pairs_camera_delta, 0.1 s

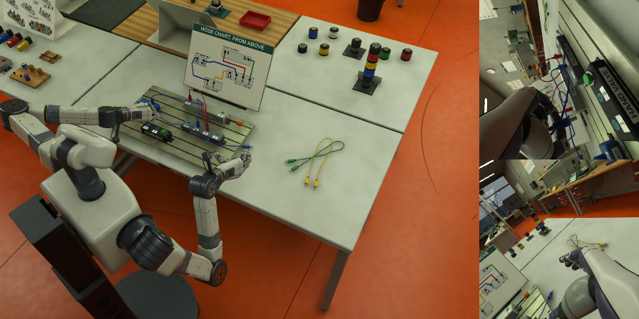R -31 -24 1506, -9 -48 87, 100 -6 7, 96, tips 15 -12 123, 21 106 124, 4 106 125, -13 107 122, -28 104 102. L -381 -207 1788, 16 -35 92, -98 -12 13, 1, tips 19 -35 106, 18 -57 108, 6 -45 63, -10 -43 56, -22 -42 51. Base. Camera 1400, -4 -62 -78

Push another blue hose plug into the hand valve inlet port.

R: position x=+0 y=+0 z=+0 | L: position x=-19 y=+2 z=+21 rotation rx=+3.2 ry=+0.7 rz=-1.3 grip=-1 thumb thumb_x=+2 thumb_y=-17 thumb_z=-10 index index_x=+4 index_y=+17 index_z=-11 middle middle_x=+0 middle_y=+0 middle_z=+0 ring ring_x=+0 ring_y=+0 ring_z=+0 little little_x=+0 little_y=+0 little_z=+0 | base forward=+0 left=+0 turn_left=+0.0
